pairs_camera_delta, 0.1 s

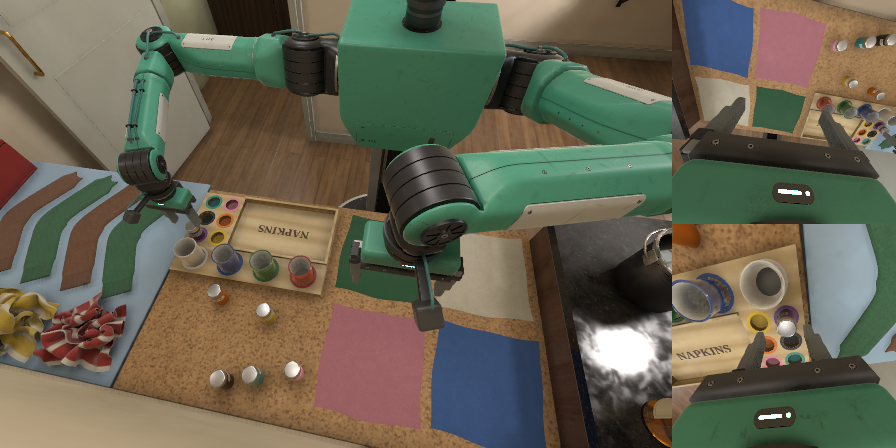R -406 -11 846, 3 53 85, -98 -16 13, 56. L 91 84 465, 3 53 85, -98 -14 12, 110. Base. Camera 817, -3 -53 -85

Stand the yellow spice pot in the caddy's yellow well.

R: position x=+16 y=+10 z=-16 rotation rx=+0.1 ry=+1.4 rz=+2.1 | L: position x=+0 y=+0 z=+0 rotation rx=+0.0 ry=-0.1 rz=+0.0 | base forward=+0 left=+0 turn_left=+0.0
